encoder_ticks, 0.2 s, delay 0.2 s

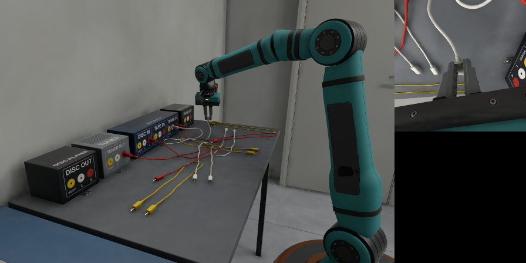R joints 35 9 98 -14 64 58, 617 -453 886, 1 -27 -96, 100 4 0, 12. Camera 361 769 1198, 24 -93 -29, -97 -25 1
2449,2150,3161,1888,2777,2706,12

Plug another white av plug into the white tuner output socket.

2328,2098,3225,1915,2743,2575,0
